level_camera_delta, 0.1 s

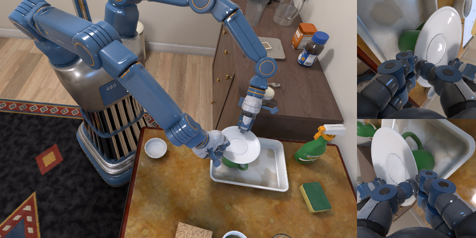R 178 690 377, 64 75 16, -71 66 -27, 0, tips 0 -9 114, 15 8 119, -15 7 119. L 277 690 469, -21 76 -61, -34 -65 -68, 0, tips 0 9 114, 15 -8 119, -15 -6 119. Camera 1568, 5 81 58, 100 -6 0

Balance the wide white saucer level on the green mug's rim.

R502504501500500501500t500512491i500483489m501486491 L499505498500500500500t500487490i500516490m501515491
